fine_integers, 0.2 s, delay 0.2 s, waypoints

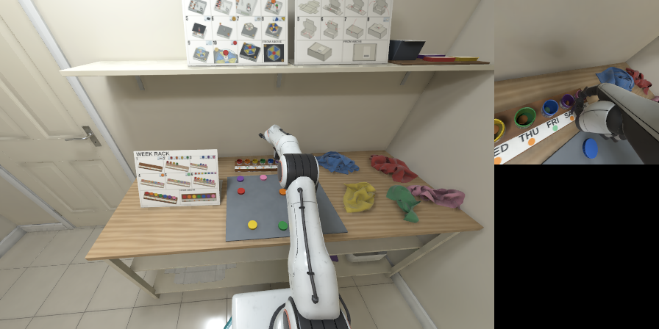R 832 -127 48, -8 13 -99, 51 -85 -15, 0, tips 46 111 134, 41 156 172, 8 57 91, -14 54 84, -31 53 77. Base. Camera 28 149 736, 77 -7 -63, -9 -100 0
83195,-12682,4822,-28884,-7946,578,0,4633,11078,13414,4120,15632,17187,768,5701,9069,-1411,5358,8363,-3089,5310,7712,0,0,0

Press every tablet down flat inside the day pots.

83096,-12553,4821,-28802,-7936,618,2,4708,11027,13416,4121,15616,17192,767,5726,9116,-1434,5296,8330,-3039,5308,7765,-4,-6,-8
